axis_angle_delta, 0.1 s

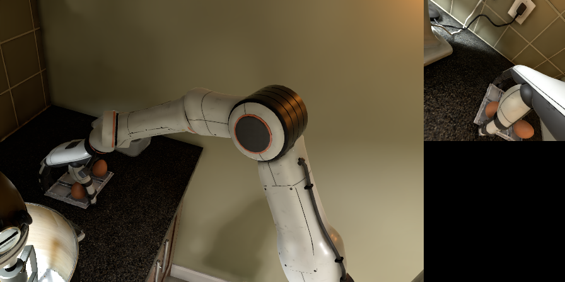R 712 -205 930, 2 0 -100, 100 -5 2, 121, tips 21 -6 177, 34 136 178, 9 137 178, -14 58 87, -30 57 79. Camera 282 359 1651, 8 -81 -59, -96 -23 17

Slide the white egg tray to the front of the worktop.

position: -1.2 0.4 0.1; rotation: 1.00 0.05 0.05 0.2; gripper: 10.6; thumb: 0.1 0.7 0.1; index: 0.0 -0.4 0.1; middle: 0.0 -0.2 0.0; ring: 0.0 0.0 0.0; little: 0.0 0.0 0.0
